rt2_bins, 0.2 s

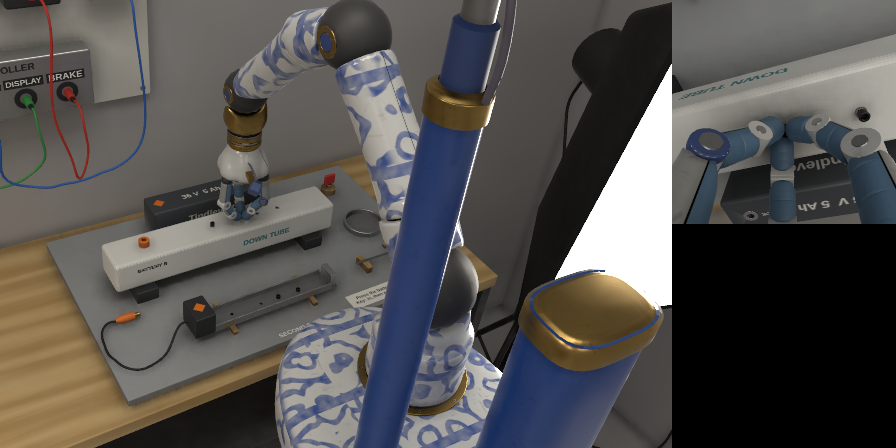R 536 49 938, 0 -1 -100, 67 74 -1, 3, tips 0 -9 147, 9 5 146, -9 4 147. Base. Camera -475 548 1797, 65 -46 -61, -50 -86 11

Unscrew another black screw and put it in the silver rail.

0 128 128 128 128 128 218 255 128 128 128 128 128 128 128 129 128 128 128 128
